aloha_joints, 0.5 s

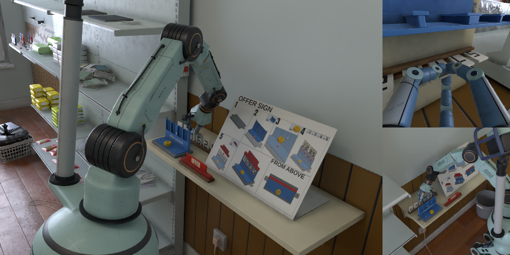R joints -22 37 91 44 40 -70, 495 344 918, 2 54 -84, 52 72 47, 0, tips 0 -7 145, 5 2 145, -10 6 146. Torso joints 263. Base. Camera -404 -780 1527, 57 72 -38, 79 -61 3
[-0.389, 0.639, 1.583, 0.771, 0.691, -1.227, 0.00, 0.000, -0.007, 0.145, 0.005, 0.002, 0.145, -0.010, 0.006, 0.146, 0.263, 0.000, 0.000, 0.000]

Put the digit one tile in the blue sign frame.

[-0.414, 0.502, 1.567, 0.659, 0.789, -1.053, 0.22, 0.000, 0.017, 0.129, -0.024, -0.014, 0.118, 0.022, -0.013, 0.119, 0.263, 0.000, 0.000, 0.000]
